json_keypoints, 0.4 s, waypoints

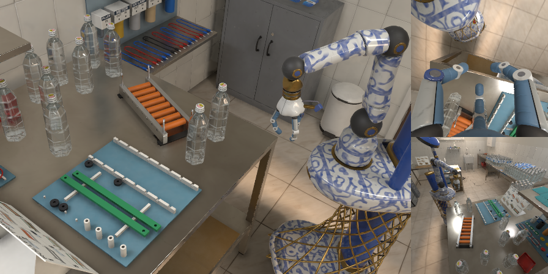R 366 74 261, -15 6 -99, 77 64 -8, 48, tips 0 -32 147, 28 16 147, -28 16 147. Base. Camera 790 1185 1200, -9 -75 -66, -100 4 9
{"arm": {"points": [384.4, 66.8, 379.5, 340.3, 52.5, 263.7, 392.5, 95.6, 258.4], "thumb": [0.0, -32.1, 146.8], "index": [27.5, 15.7, 146.9], "middle": [-27.9, 15.9, 146.9]}, "base": [0.0, 0.0, 0.000]}

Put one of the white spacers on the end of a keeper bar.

{"arm": {"points": [384.7, 67.2, 379.3, 340.5, 52.8, 263.6, 392.7, 96.0, 258.2], "thumb": [0.0, -32.5, 146.5], "index": [27.4, 15.6, 147.0], "middle": [-27.9, 15.8, 147.0]}, "base": [69.0, 105.5, -0.203]}
